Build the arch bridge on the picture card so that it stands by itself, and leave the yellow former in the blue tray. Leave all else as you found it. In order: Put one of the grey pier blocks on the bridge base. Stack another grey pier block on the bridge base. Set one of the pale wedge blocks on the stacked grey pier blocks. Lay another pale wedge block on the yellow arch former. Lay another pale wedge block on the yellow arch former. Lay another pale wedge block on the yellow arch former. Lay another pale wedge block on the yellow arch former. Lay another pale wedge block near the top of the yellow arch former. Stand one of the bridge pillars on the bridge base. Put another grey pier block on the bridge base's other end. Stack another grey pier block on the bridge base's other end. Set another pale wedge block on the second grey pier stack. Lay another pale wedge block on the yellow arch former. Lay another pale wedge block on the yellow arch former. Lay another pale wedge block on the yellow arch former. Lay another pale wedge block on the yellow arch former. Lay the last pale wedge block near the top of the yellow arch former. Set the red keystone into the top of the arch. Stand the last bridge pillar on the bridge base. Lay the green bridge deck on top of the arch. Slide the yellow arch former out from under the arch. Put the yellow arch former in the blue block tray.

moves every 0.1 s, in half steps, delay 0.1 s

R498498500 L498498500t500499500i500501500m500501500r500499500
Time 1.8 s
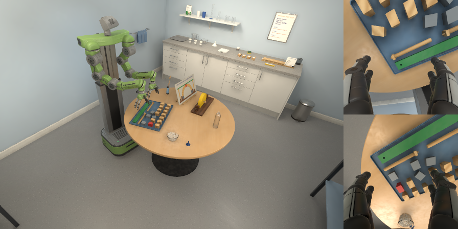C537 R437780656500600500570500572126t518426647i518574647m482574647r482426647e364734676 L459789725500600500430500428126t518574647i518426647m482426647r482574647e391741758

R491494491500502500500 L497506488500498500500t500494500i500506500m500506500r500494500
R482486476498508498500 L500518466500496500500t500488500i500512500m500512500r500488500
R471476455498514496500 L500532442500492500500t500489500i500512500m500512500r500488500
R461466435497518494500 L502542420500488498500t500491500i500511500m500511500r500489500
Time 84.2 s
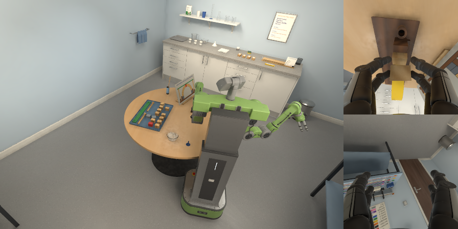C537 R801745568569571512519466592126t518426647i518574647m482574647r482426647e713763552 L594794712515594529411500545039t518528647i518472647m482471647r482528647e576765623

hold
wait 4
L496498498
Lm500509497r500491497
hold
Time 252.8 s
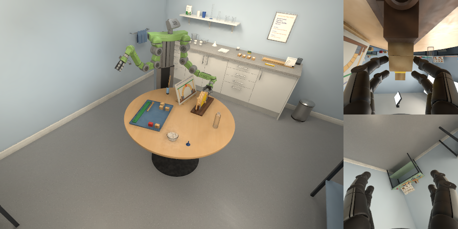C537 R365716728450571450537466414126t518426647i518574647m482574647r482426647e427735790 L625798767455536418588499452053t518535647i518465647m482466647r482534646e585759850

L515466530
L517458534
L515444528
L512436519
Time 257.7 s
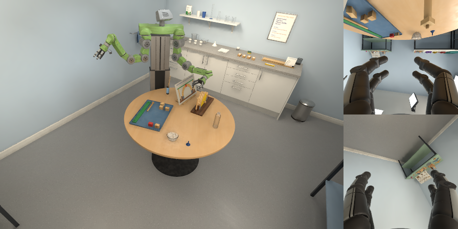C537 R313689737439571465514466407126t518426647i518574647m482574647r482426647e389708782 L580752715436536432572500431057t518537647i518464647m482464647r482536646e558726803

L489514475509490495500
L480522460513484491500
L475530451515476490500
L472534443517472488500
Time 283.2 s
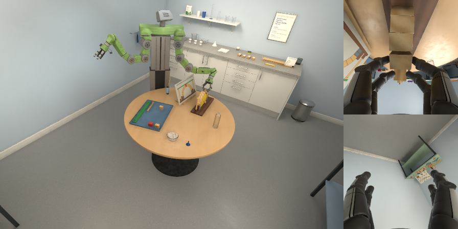C537 R313689737439571465514466407126t518426647i518574647m482574647r482426647e390708782 L620784759467573440588501452041t518528647i518471647m482480645r482520645e567738814

Li500505499m500497501r500503501
Lt500497499
Li500505499m500498500r500502500
Lm500498500r500502500
Lt500498500i500502500m500499500r500501500
Lt500499500i500500501m500501500r500499500
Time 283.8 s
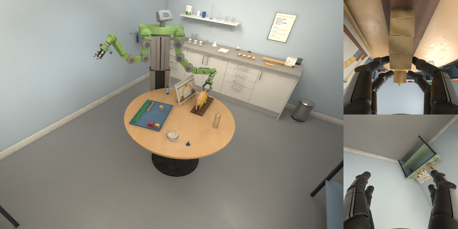C537 R313689737439571465514466407126t518426647i518574647m482574647r482426647e390708782 L620786759467573440588501452042t518529647i518471647m482476646r482524646e567738814

Lt500501500i500499500m500501500r500499500
Lt500502500i500498500m500499500r500501500
Lt500503500i500498499m500497500r500503500
Lt500503500i500497500m500496500r500504500
Lt500505499i500495499m500490500r500509500
Lt500503500i500497500
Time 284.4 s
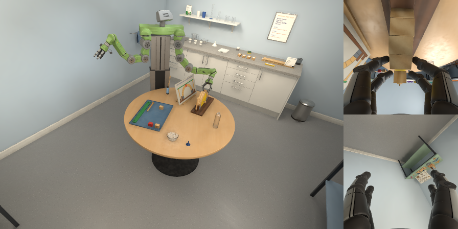C537 R313689737439571465514466407126t518426647i518574647m482574647r482426647e390708782 L620786759467573440588501452048t518532647i518468647m482474646r482527646e567738814

Li500498499r500506500
hold
hold
hold
L503482510t500502500i500498500m500497501r500503501
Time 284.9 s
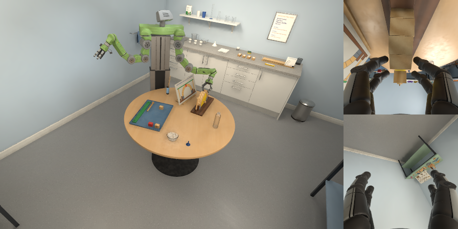C537 R313689737439571465514466407126t518426647i518574647m482574647r482426647e390708782 L620786759467573440588501452053t518535647i518465646m482466646r482533646e567738814

L508464517
L509446513i500499500
L502440498502500498500r500501500
L486450458506498497500e492496481
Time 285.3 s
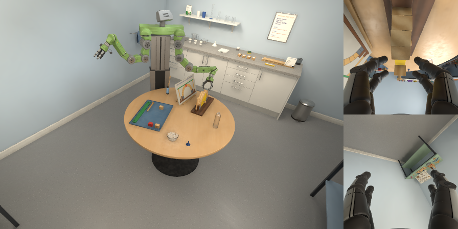C537 R313689737439571465514466407126t518426647i518574647m482574647r482426647e390708782 L622777761467573440588500452056t518536647i518464646m482464647r482536647e567737815

L468468418508498497500e483504468
L458478399508498497500e482504462
L457480397509498495500e482498460
Re502500500 L452482400509496495500e482500460
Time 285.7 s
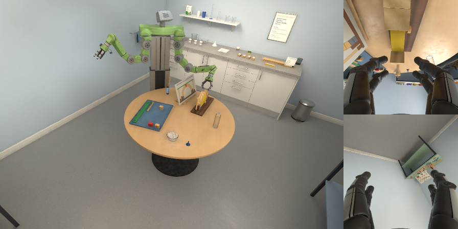C537 R313689737439571465514466407126t518426647i518574647m482574647r482426647e389708782 L616771744471578445589501454057t518536647i518464646m482463647r482536647e565736809

L444482406509496495500
L433484414509496495500
L422488423509496495500
L410492434509496495500
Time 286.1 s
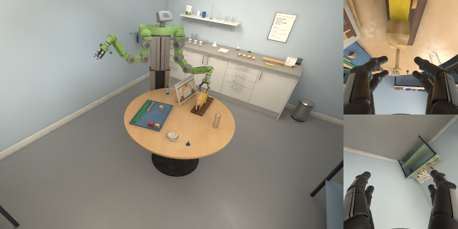C537 R313689737439571465514466407126t518426647i518574647m482574647r482426647e389708782 L603768724475583450590501457057t518536647i518464646m482463647r482536647e560736801

L403494446509496495500
L398496453508496497500
L396498457508496497500
L398498459508496497500
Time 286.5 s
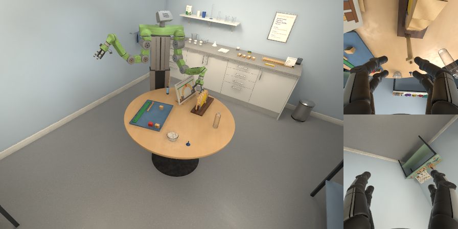C537 R313689737439571465514466407126t518426647i518574647m482574647r482426647e389708782 L582767712480587455591500460057t518536647i518464646m482463647r482536647e551737797

L398498459510496497500
L396500457510498497500
L396500457509498495500
L398500459509496495500
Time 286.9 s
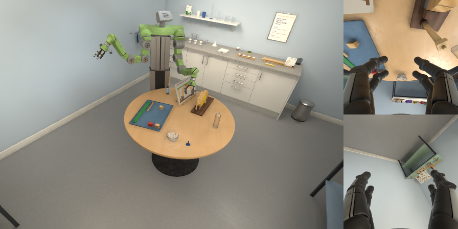C537 R313689737439571465514466407126t518426647i518574647m482574647r482426647e389708782 L560767702484591462593500462057t518536647i518464646m482463647r482536647e543737793

L398500461510496497500
L397508465510496497500
L396518475508496497500
L397532487508498497500
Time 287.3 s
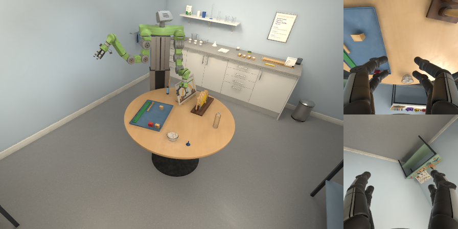C537 R313689737439571465514466407126t518426647i518574647m482574647r482426647e389708782 L538769694488594469594500465057t518536647i518464646m482463647r482536647e536735787

L401542500508498497500
L408554512506498497500
L415566523506498499500
L419570528506498499500
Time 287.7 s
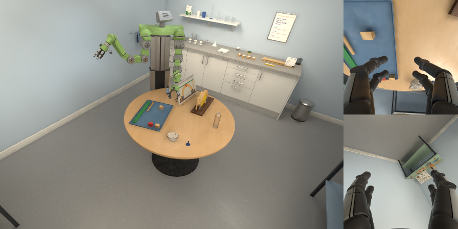C537 R313690737439571465514466407126t518426647i518574647m482574647r482426647e390708782 L517779694492596474594499467057t518536647i518464646m482463647r482536647e528735785

L420572532506498499500
L422570532506496499500
L422570532506496499500
L423568528506498499500
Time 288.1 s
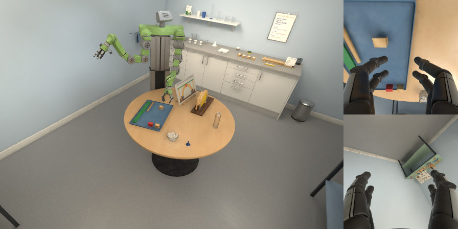C537 R313689737439571465514466407126t518426647i518574647m482574647r482426647e390708782 L500795700494598479595499469057t518536647i518464646m482463647r482536647e522738788

L429564527
L443550522504500500500
L462534518504498500500
L481518510
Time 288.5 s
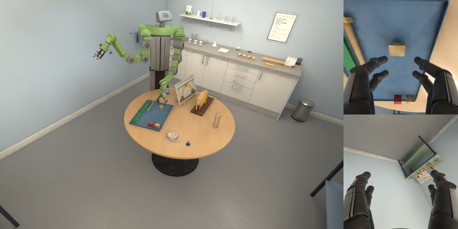C537 R313690737439571465514466407126t518426647i518574647m482574647r482426647e390708782 L486807705495599483595499470057t518536647i518464646m482463647r482536647e516739788

hold
hold
hold
hold
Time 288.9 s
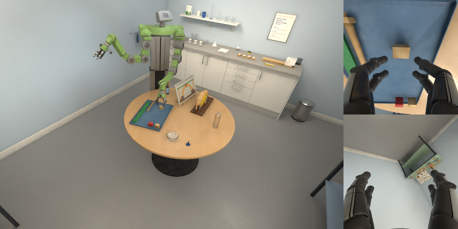C537 R313689737439571465514466407126t518426647i518574647m482574647r482426647e390708782 L484809705495599484596500471057t518536647i518464646m482463647r482536647e515739787

hold
L502498502
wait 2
L504514502
L504530502
L502534502500502500500
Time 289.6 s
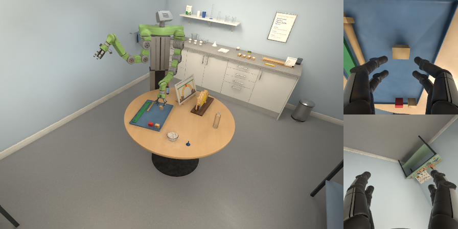C537 R313689737439571465514466407126t518426647i518574647m482574647r482426647e390708782 L484811705495599484596500471057t518536647i518464646m482463647r482536647e515739787

L502530500
L502528502
L502526502498500502500t500497500i500503500m500503500r500497500
L500514502t500495500i500505500m500505500r500495500
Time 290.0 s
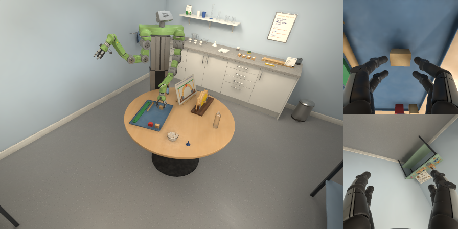C537 R313689737439571465514466407126t518426647i518574647m482574647r482426647e390708782 L484818705495599484595500470056t518536647i518464646m482463647r482536647e515740786

L502506502t500495500m500506500r500495500
L502500502t500495500i500505500m500506500r500495500
L502500502t500495500i500505500m500506500r500495500
Lt500495500i500505500r500495500
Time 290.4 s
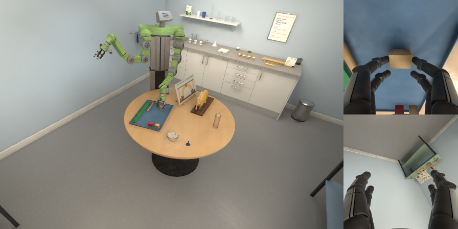C537 R313689737439571465514466407126t518426647i518574647m482574647r482426647e390708782 L484820705494598483595500470045t518530647i518469646m482470647r482531647e515740786

Lt500496499i500505499m500506498r500494498
Lt500487496i500519495m500519494r500481494
Lt500478492i500530489m500529488r500471489
L502496502t500482494i500527491m500521492r500479493
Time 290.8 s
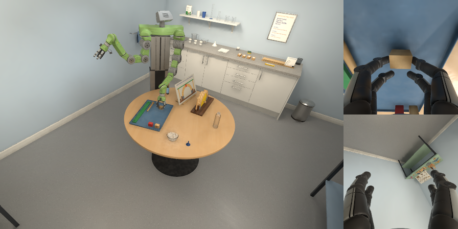C537 R313689737439571465514466407126t518426647i518574647m482574647r482426647e390708782 L484820705494598483595500470040t518527646i518471646m482482644r482518644e515740786

L502478502t500484495i500523493m500507498r500493498
L502458502t500488497i500517496m500495504r500506503
L502436502t500491498i500513497m500492504r500509504
L502420502t500493499i500510498m500490504r500510504
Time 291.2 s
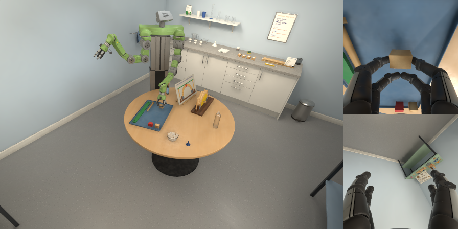C537 R313689737439571465514466407126t518426647i518574647m482574647r482426647e390708782 L484814705494598483595500470039t518527646i518471646m482492641r482509641e515740787

L500404500t500494499i500508499m500491503r500509503
L500396500t500495499i500507499m500492502r500507502
L502390500t500496499i500506499m500494501r500506501
L506388501i500505499m500495501r500505501
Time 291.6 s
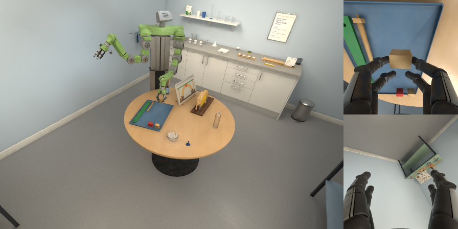C537 R313689737439571465514466407126t518426647i518574647m482574647r482426647e390708782 L484794705494598483595500470041t518528647i518471647m482481645r482519645e516738788

L516388500t500497500
L530396499500500500500i500504499r500503501
L557412494498502502500
L583436493496504502500m500499500
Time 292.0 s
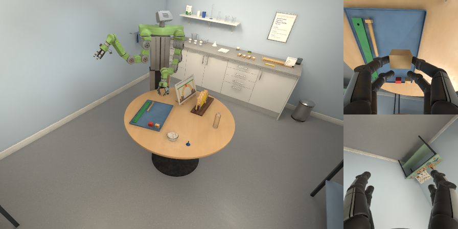C537 R313689737439571465514466407126t518426647i518574647m482574647r482426647e390708782 L489771705494598482595500470041t518528647i518470647m482478646r482524646e516732787

L604462491494504503500t500497499
L612482490492504503500m500498500
L614494490492504503500r500501500
L612500490492502501500i500504499
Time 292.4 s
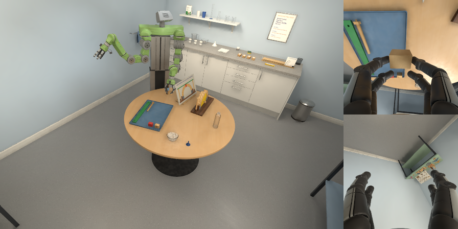C537 R313689737439571465514466407126t518426647i518574647m482574647r482426647e390708782 L510764702491597476594501467042t518528647i518470647m482476646r482524646e524731788

L612500490492502501500t500496499i500506499m500501500r500499500
L612500490492504503500t500494499i500508499m500504500r500496499
L613498492490504503500t500493498i500510498m500506499r500494498
L613498492490502503500i500509498r500496499
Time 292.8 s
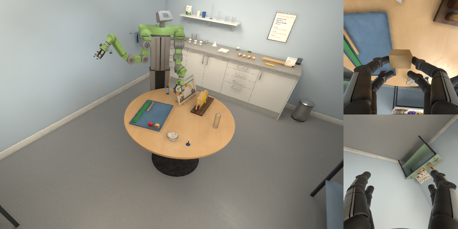C537 R313689737439571465514466407126t518426647i518574647m482574647r482426647e389708782 L534765700488595471593501464041t518528647i518471647m482478646r482523646e532733789

L613500494490502501500t500495499i500507499m500501500r500499500
L613500500492504501500t500496500i500506499m500498501r500502501
L611500514492504503500t500497500m500497501r500503501
L608498529490504503500t500497499i500505499m500497500
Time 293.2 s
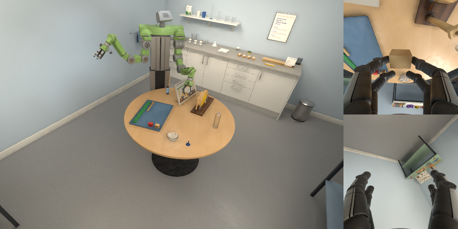C537 R313689737439571465514466407126t518426647i518574647m482574647r482426647e389708782 L558764699485593466592501461041t518528647i518470647m482480646r482521646e541733789

L601500549488504503500m500497500r500503500
L594500564490504503500t500497499i500504499
L587498576489502505500r500502500
L580500581491502505500
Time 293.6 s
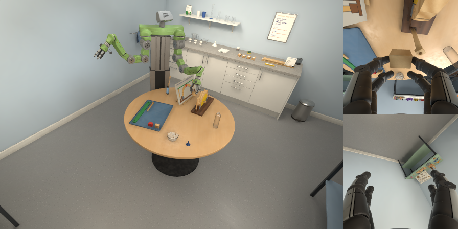C537 R313689737439571465514466407126t518426647i518574647m482574647r482426647e389708782 L578764709481589459591500458041t518528647i518470647m482477646r482524646e548734794

L576500582492504503500t500495499i500507499m500502500r500498500
L576500584492504503500t500494499i500509498m500504499r500496499
L578502585491504505500i500510498r500495499
L578502585491504505500t500495499i500508499m500502500r500498500
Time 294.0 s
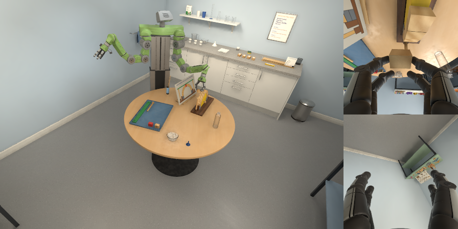C537 R313689737439571465514466407126t518426647i518574647m482574647r482426647e389708782 L594764727477585453590500456041t518528647i518471647m482479645r482522645e552735803

L578500585491504505500t500496499i500506499m500499501r500501501
L576504584492504503500m500498501r500503501
L572510582494504503500t500497499i500505499m500498500
L563518573494504503500m500498500r500502500
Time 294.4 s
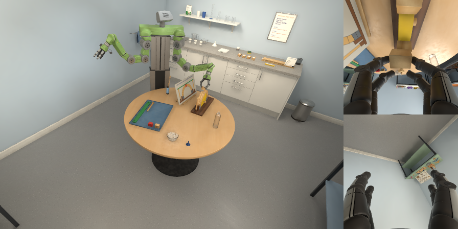C537 R313689737439571465514466407126t518426647i518574647m482574647r482426647e389708782 L610765745473581448588500453041t518528647i518471647m482479646r482522646e559734808

L541532547i500504499m500498500r500502500
L518540520
L503526506500500500500
Li500505499m500501500r500499500
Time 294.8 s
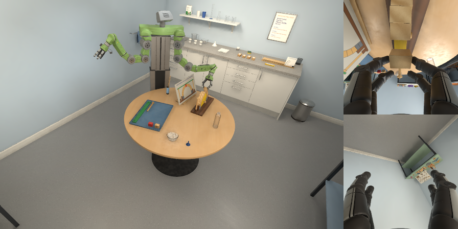C537 R314689738439571465514466407126t518426647i518574647m482574647r482426647e389708782 L618772753470579446588501452041t518528647i518470647m482477646r482524646e564734811

Lt500495499i500508498m500503499r500497499
Lt500494499i500509498r500496499
Lt500495499i500508499
L500500502i500506499m500500501r500499500
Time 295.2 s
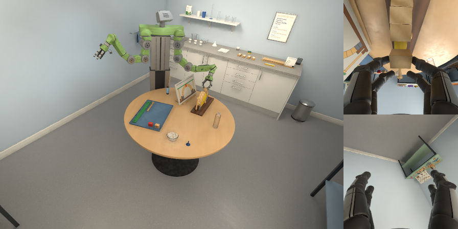C537 R313689737439571465514466407126t518426647i518574647m482574647r482426647e389708782 L618772753470579446588500452041t518528647i518471647m482479645r482522645e564734811

Lt500496499m500499501r500502501
L498500502t500497499i500505499m500498501
L498500502m500498500r500503500
Li500504499r500502500
Lm500498500
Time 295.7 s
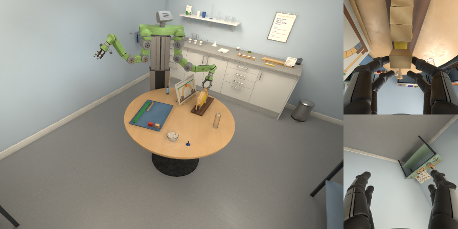C537 R313689737439571465514466407126t518426647i518574647m482574647r482426647e389708782 L617772753470579446588500452041t518528647i518471647m482478646r482523646e564734811

Lt500496499i500506499m500501500r500499500
L502504502t500493499i500510498m500505499r500495499
L502516502496500502500t500492498i500512497m500507498r500493498
L500524504494500503500i500511498m500505499r500495499
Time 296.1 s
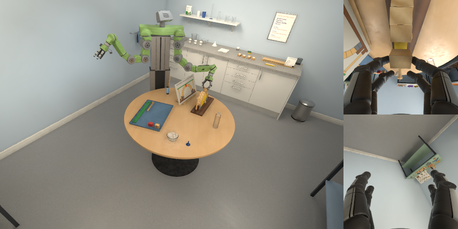C537 R313689737439571465514466407126t518426647i518574647m482574647r482426647e389708782 L617773753470579446588500452041t518528647i518471647m482479646r482522645e564734811

L500526504t500494499i500508498m500501500r500499500
L500522504498500502500t500496499i500507499m500497501r500503501
L500518504i500506499m500496501r500504501
L500514504498500500500t500497499i500505499m500496501r500504501
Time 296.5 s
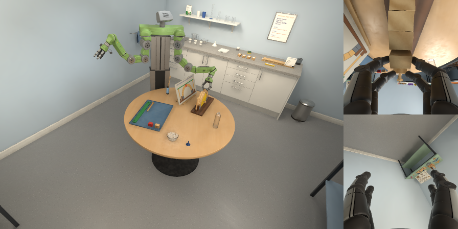C537 R313689737439571465514466407126t518426647i518574647m482574647r482426647e389708782 L617778753469577444588501452041t518528647i518471647m482481645r482520645e564736812

L502510504m500497501r500504501
L502508504i500504499m500497500
Lm500498500
hold
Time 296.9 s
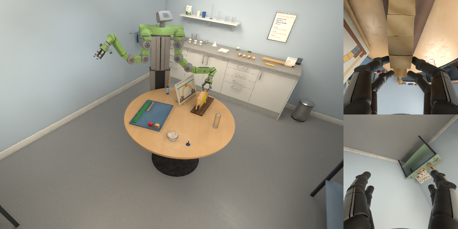C537 R313689737439571465514466407126t518426647i518574647m482574647r482426647e389708782 L618781753469576443588500452041t518528647i518471647m482477646r482524646e564737812

Lt500495499i500508498m500502499r500498499
Lt500493499i500511498m500505499r500495499
Lt500497499i500505499m500503499r500498499
Lt500501500i500499500m500498501r500502501
Li500498500m500496501r500504501
Lt500502500i500498500m500495501r500505501
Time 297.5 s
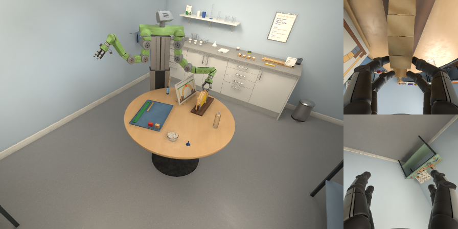C537 R313689737439571465514466407126t518426647i518574647m482574647r482426647e389708782 L618781753469576443588500452042t518529647i518471647m482480645r482522645e564737812

Lt500502500i500497500m500496500r500504500
Lt500503500i500497500m500496500r500504500
Lt500504500i500495500m500491500r500508500
Li500498500
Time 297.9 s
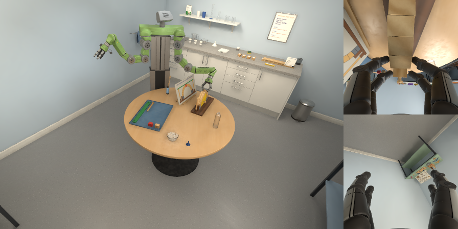C537 R313689737439571465514466407126t518426647i518574647m482574647r482426647e389708782 L618781753469576443588500452047t518531647i518468647m482474646r482527646e564737812

Lr500506500
Lm500497500
hold
hold
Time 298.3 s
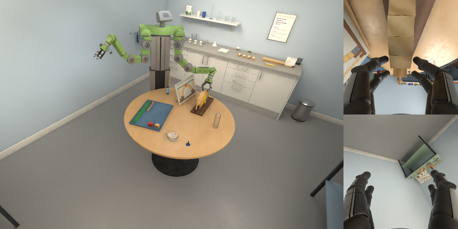C537 R313689737439571465514466407126t518426647i518574647m482574647r482426647e389708782 L618781753469576443588500452053t518534647i518465647m482467646r482534646e564737812

L503484508
L506470515
L510454519
L510446517502498500500t500499500i500501500m500500501r500499501
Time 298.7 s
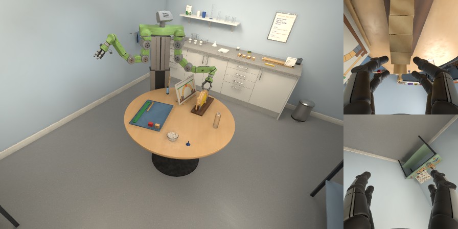C537 R313689737439571465514466407126t518426647i518574647m482574647r482426647e389708782 L619777755469576443588500452053t518534647i518465647m482466646r482534646e564736813

L509442495508494497500
L503444472515488494500r500499500
L500450458517486492500
L498458458515486492500
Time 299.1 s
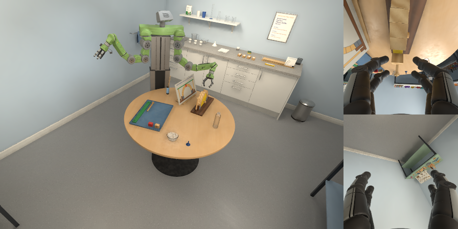C537 R313689738439571465514465407126t518426647i518574647m482574647r482426647e389708782 L620765753475581447591501458051t518533647i518466647m482466647r482533647e565732811

L500470466511490493500
L498480478508492497500
L501488490504496498500
hold
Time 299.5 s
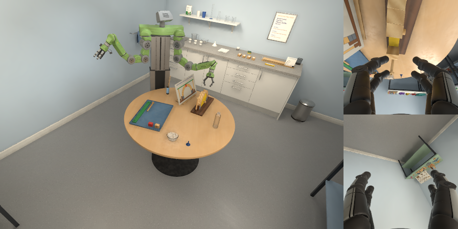C537 R313689737439571465514466407126t518426647i518574647m482574647r482426647e389708782 L620760746482586453594500465051t518533647i518466647m482466647r482533647e565729807

hold
hold
B500499500
B501495499
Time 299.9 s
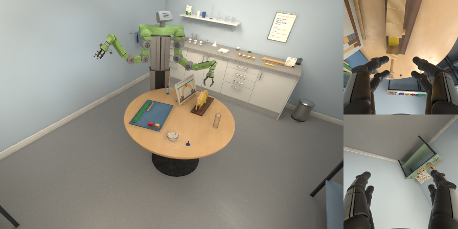C537 R313689738439571465514466407126t518426647i518574647m482574647r482426647e389708782 L620760746482586453593500465051t518533647i518466647m482466647r482533647e565729807

B502486498
B504476497
B506466495
B507458493
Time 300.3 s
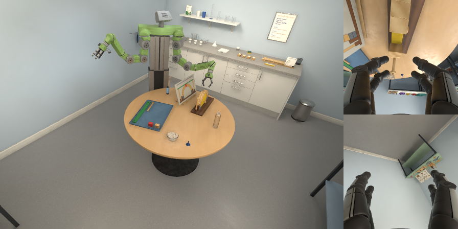C537 R308688737438570465513465407126t518426647i518574647m482574647r482426647e384708781 L614760743481586453593501464051t518533647i518466647m482466647r482533647e560729804

B508450492
B509445492
B509441492
B509439492
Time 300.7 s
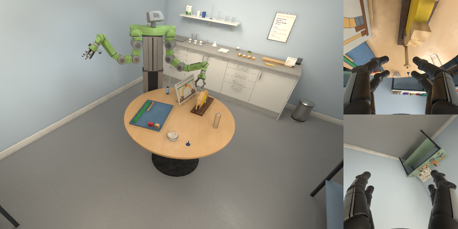C537 R283689733438571466511466407126t518426647i518574647m482574647r482426647e363708776 L590760732481586454592500462051t518533647i518466647m482466647r482533647e540729796

B510439491
B510440491
B509443491
B508447492
